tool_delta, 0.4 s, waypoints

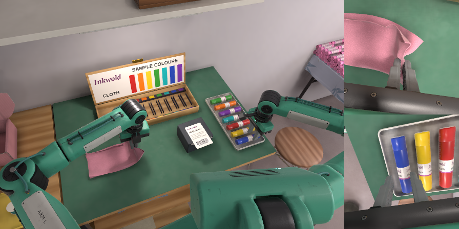R 391 856 586, 1 100 -1, -36 1 93, 30. L -122 845 511, -7 100 -2, 93 8 35, 6. Camera 913, 3 78 62, 100 -4 0

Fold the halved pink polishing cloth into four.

R500500500 L501459481477499500499
